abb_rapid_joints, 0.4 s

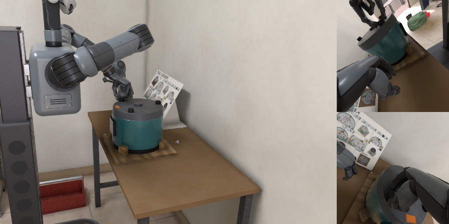R joints 113 17 -91 121 76 -91 143, 360 154 234, 0 0 -100, 97 -24 0, 26, tips 11 24 122, 25 66 124, 6 67 124, -14 42 57. L joints 60 105 -84 120 135 -44 -79, 410 331 114, 1 0 -100, -17 99 0, 29, tips 17 -24 123, 26 -70 125, 6 -69 124, -13 -40 67. Torso joints 609. Base. Camera 5 -1300 682, 36 87 -33, 93 -37 5
T_ROB_R: MoveAbsJ [113.4,16.6,-91.0,121.4,76.1,-91.0,142.7], vmax, fine, tool0;
T_ROB_R: g_MoveTo 26.2;
T_ROB_R: Set_thumb [11.0,24.2,122.1];
T_ROB_R: Set_index [25.3,66.4,123.7];
T_ROB_R: Set_middle [5.6,67.3,123.6];
T_ROB_R: Set_ring [-13.5,42.4,56.8];
T_ROB_L: MoveAbsJ [60.2,104.5,-84.3,119.9,134.5,-44.2,-78.8], vmax, fine, tool0;
T_ROB_L: g_MoveTo 29.0;
T_ROB_L: Set_thumb [16.7,-24.0,123.4];
T_ROB_L: Set_index [25.6,-69.7,124.6];
T_ROB_L: Set_middle [5.6,-69.2,124.1];
T_ROB_L: Set_ring [-13.1,-40.0,66.6];
Set_torso [609.3];
Set_base [0.0,0.0,0.0];

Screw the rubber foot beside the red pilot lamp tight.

T_ROB_R: MoveAbsJ [113.4,22.3,-94.0,127.3,66.4,-81.6,129.7], vmax, fine, tool0;
T_ROB_R: g_MoveTo 25.7;
T_ROB_R: Set_thumb [11.0,24.8,122.0];
T_ROB_R: Set_index [25.2,67.1,123.7];
T_ROB_R: Set_middle [5.6,68.1,123.6];
T_ROB_R: Set_ring [-13.3,41.7,57.4];
T_ROB_L: MoveAbsJ [60.2,104.5,-84.3,119.8,134.7,-44.3,-78.9], vmax, fine, tool0;
T_ROB_L: g_MoveTo 29.2;
T_ROB_L: Set_thumb [16.6,-23.8,123.4];
T_ROB_L: Set_index [25.8,-69.1,124.6];
T_ROB_L: Set_middle [5.6,-69.4,124.1];
T_ROB_L: Set_ring [-13.2,-40.0,66.7];
Set_base [0.1,0.0,0.0];
